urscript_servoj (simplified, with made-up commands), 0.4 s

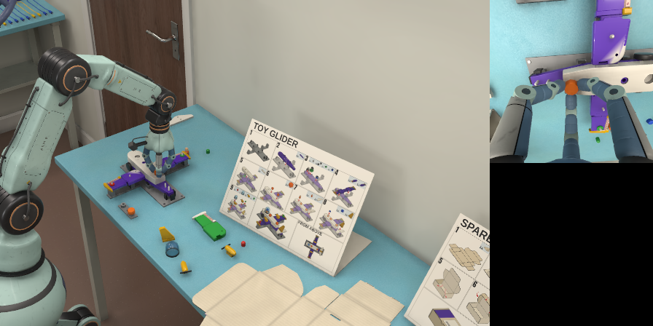R joints -7 16 103 1 53 -50, 435 63 74, -7 3 -100, 56 83 -1, 17, tips 0 -18 146, 17 8 147, -10 6 145. Torso joints 157. Base. Camera -409 -1443 1300, 51 64 -57, 79 -62 0
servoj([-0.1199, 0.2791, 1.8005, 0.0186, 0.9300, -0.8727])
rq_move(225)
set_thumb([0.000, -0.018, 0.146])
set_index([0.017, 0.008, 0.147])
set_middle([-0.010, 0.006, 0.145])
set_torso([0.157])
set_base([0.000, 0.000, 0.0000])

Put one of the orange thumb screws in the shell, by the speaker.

servoj([-0.0948, 0.2437, 1.8662, 0.0707, 0.8459, 0.0012])
rq_move(252)
set_thumb([0.001, -0.006, 0.140])
set_index([0.003, -0.003, 0.139])
set_middle([-0.004, 0.001, 0.142])
